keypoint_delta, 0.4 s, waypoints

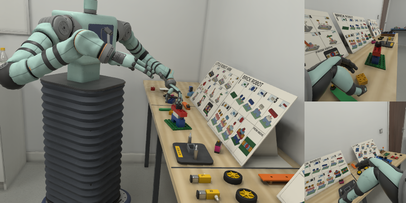R -25 153 892, 61 54 58, 69 0 -72, 81, tips 13 -10 103, 18 89 104, 3 89 106. L 134 403 1406, -31 75 -59, -89 0 46, 47, tips 13 -10 104, 18 -69 106, 3 -69 105. Base. Camera 464, 2 28 96, 100 -7 0

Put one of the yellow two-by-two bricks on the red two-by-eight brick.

R500500500501501499501501499t500500500i500500500m500500500 L510537473496502505503502499t500500500i500500500m499500500 B500500500
